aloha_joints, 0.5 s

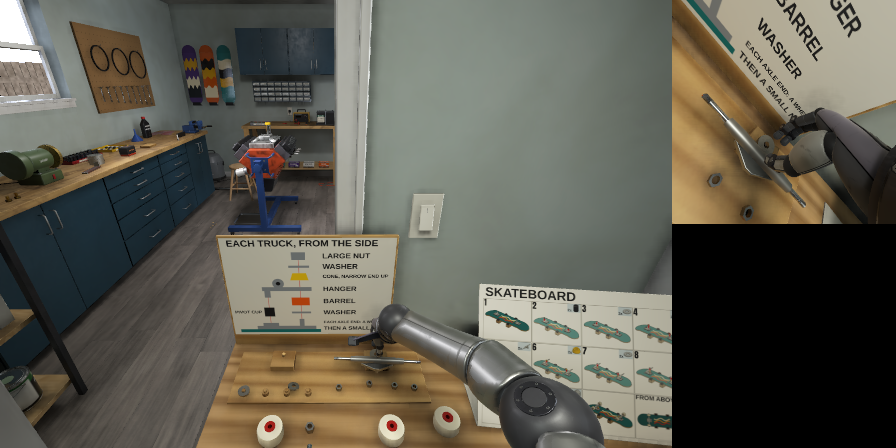R joints 94 19 58 52 -94 -38 45, 697 -105 69, 0 1 -100, 100 0 0, 22, tips 13 23 105, 20 57 106, 5 58 105, -8 34 56. Torso joints 789. Base. Head 0 25. Camera 144 -1 674, 90 0 -43, 0 -100 0
[1.634, 0.326, 1.008, 0.912, -1.642, -0.656, 0.789, 0.27, 0.013, 0.023, 0.105, 0.020, 0.057, 0.106, 0.005, 0.058, 0.105, -0.008, 0.034, 0.056, 0.789, 0.000, 0.000, 0.000, -0.001, 0.442]

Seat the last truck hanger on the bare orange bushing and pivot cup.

[1.634, 0.325, 1.008, 0.911, -1.642, -0.656, 0.788, 0.88, 0.013, -0.003, 0.105, 0.020, 0.081, 0.106, 0.005, 0.081, 0.105, -0.009, 0.034, 0.056, 0.789, 0.000, 0.000, 0.000, -0.001, 0.442]
